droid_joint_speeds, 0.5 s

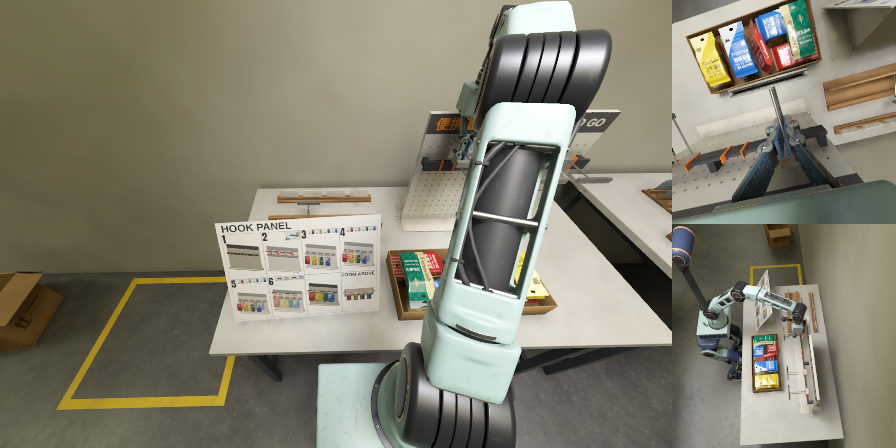R joints 15 38 -12 59 6 87 -26, 566 -217 338, -7 1 -100, 0 100 1, 2. Torso joints 323. Base. Camera -2 134 717, 66 -1 -75, -2 -100 0

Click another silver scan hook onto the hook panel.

[-0.03, 0.02, 0.00, 0.11, -0.02, -0.13, 0.02, 1.00, 0.000, 0.000, 0.000, 0.000]
